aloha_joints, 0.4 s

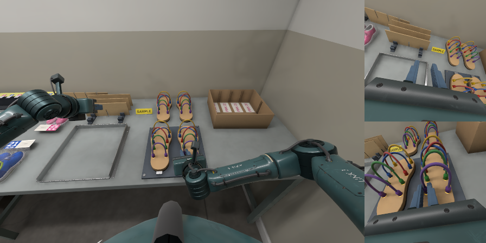R joints 60 27 -105 113 -9 -81 -79, 472 -39 54, 87 11 -48, 12 -99 0, 11. L joints 49 60 -46 109 42 -59 -137, 590 306 217, 80 -7 -60, -5 -100 5, 31. Torso joints 445. Base. Camera 112 -6 541, 75 -5 -66, -7 -100 0
[0.857, 1.053, -0.802, 1.897, 0.741, -1.026, -2.384, 0.28, 1.053, 0.465, -1.830, 1.968, -0.155, -1.417, -1.384, 0.10, 0.445, 0.000, 0.000, 0.000]

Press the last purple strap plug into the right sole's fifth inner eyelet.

[0.858, 1.053, -0.801, 1.897, 0.742, -1.027, -2.385, 0.28, 1.060, 0.463, -1.827, 1.972, -0.133, -1.422, -1.397, 0.24, 0.445, 0.000, 0.000, 0.000]
